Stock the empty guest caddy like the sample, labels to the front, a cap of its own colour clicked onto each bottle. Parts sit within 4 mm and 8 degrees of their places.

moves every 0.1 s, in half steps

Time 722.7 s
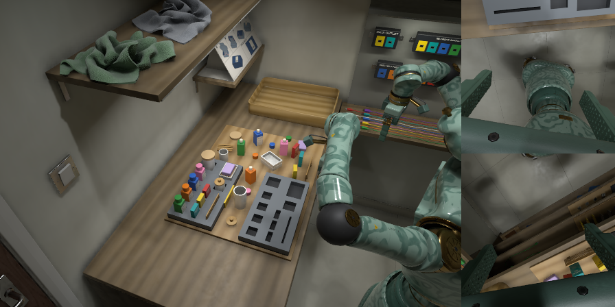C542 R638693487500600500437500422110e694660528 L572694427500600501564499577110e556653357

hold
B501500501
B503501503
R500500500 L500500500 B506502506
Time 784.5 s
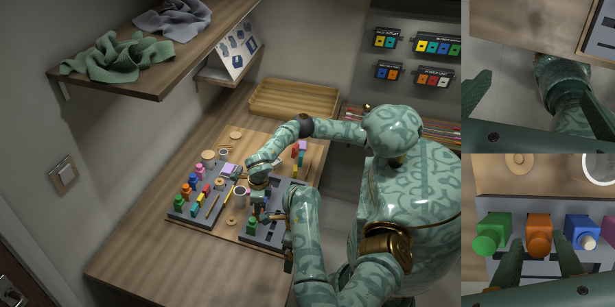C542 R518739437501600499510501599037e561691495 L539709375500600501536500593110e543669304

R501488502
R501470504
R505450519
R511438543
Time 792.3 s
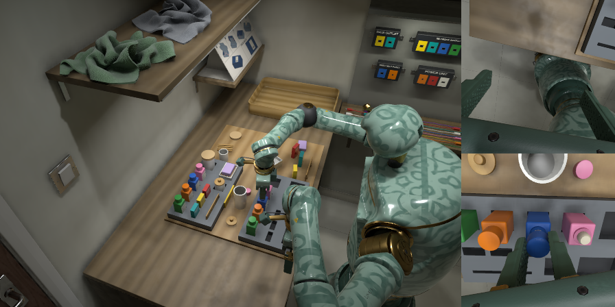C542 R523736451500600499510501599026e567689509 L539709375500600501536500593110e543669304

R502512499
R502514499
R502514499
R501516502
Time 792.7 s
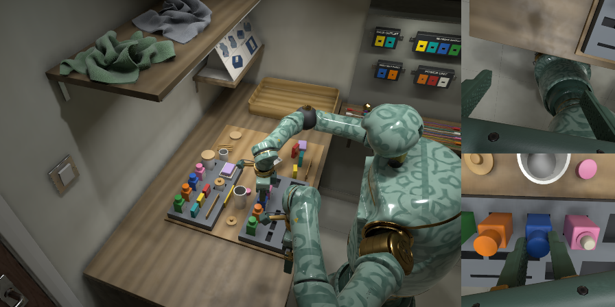C542 R523739451500600499510501599026e567692509 L539709375500600501536500593110e543669304

R501516502
R501520502
R501524502
hold
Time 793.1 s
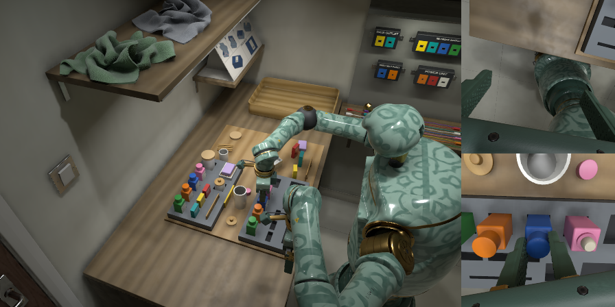C542 R523739451499600499510501599026e567692509 L539709375500600501536500593110e543669304

hold
R503510500
R503500500
R503498500
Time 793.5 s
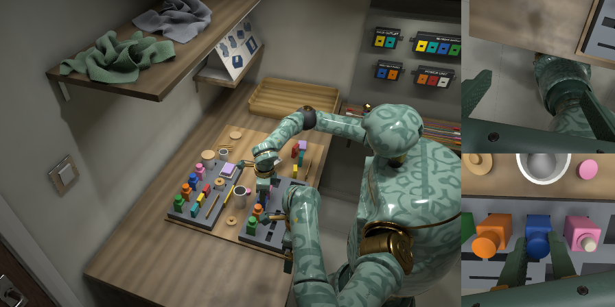C542 R523739451500600499510501599026e567692509 L538709375500600501536500593110e543669304

hold
hold
hold
R500498500500500500511
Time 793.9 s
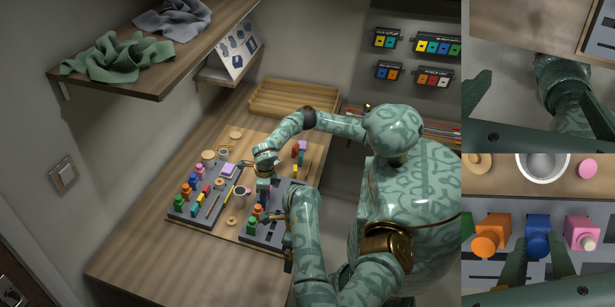C542 R523739451500600499510501599027e567692509 L539709375500600501536500593110e543669304

hold
hold
hold
R502496499
R500480500
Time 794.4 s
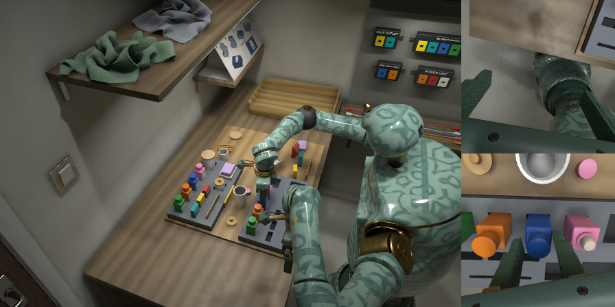C542 R523739451500600499510501599037e567692509 L539709375500600501536500593110e543669304

R500462503500498500500
R494454515500486500500
R484458531500470500504
R472480552502452499500
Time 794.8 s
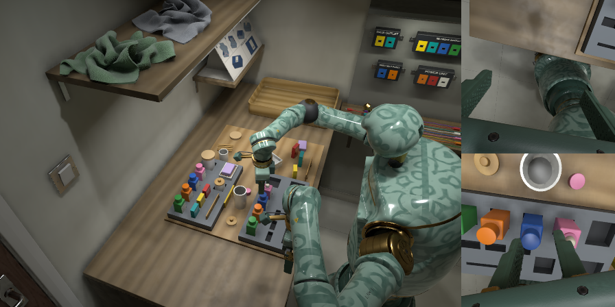C542 R521730456500600499495501600041e568685510 L539709375500600501536500593110e543669304

R464504567502436499505
R460536575500430500500
R462560571500432500500
R469576558502444499500
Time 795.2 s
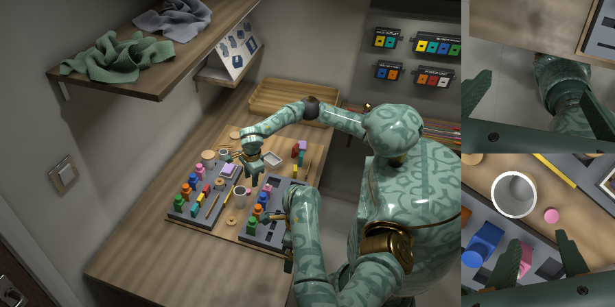C542 R513737469500600500453500588043e570685514 L539709375500600501536500593110e543669304

R478578540500460500500e502546506
R490566520501478502500
R499546506501492502500
R502522499
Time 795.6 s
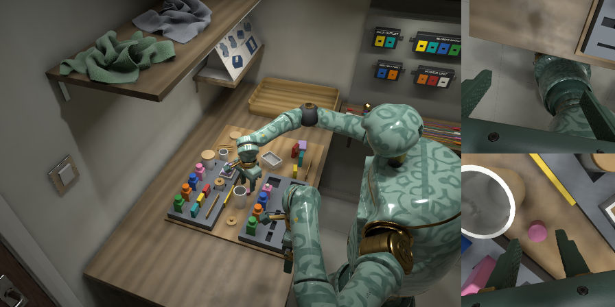C542 R510751475500600500437500577043e570693515 L539709375500600501536500593110e543669304

R502506499
hold
hold
R500510500
R499520498
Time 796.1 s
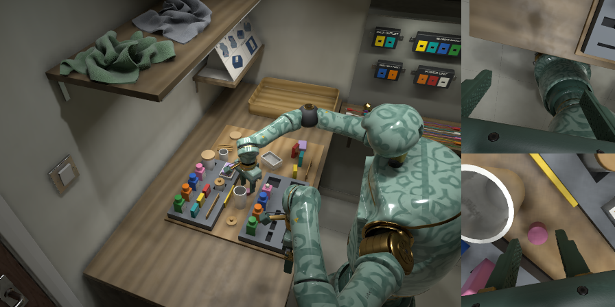C542 R510753475500600500437500578043e570694515 L539709375500600501536500593110e543669304

R500526497
R502526499498500501500
R502522499
R500514500
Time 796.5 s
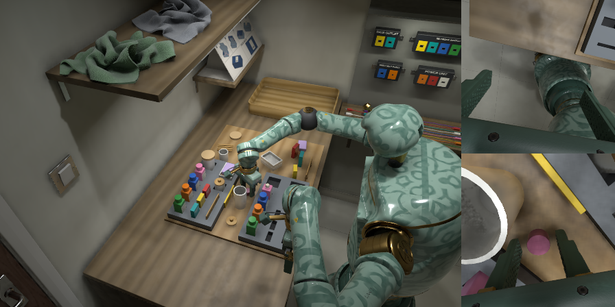C542 R510758475499600500437500578043e570697515 L539709375500600501536500593110e543669304

R502508499
R502504499500500500473
hold
hold
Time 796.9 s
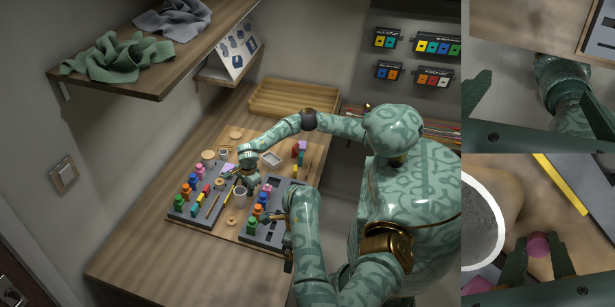C542 R510759475500600500437500578025e570698514 L539709375500600501536500593110e543669304

hold
R501494502
R501476502
R503452498
R517424492
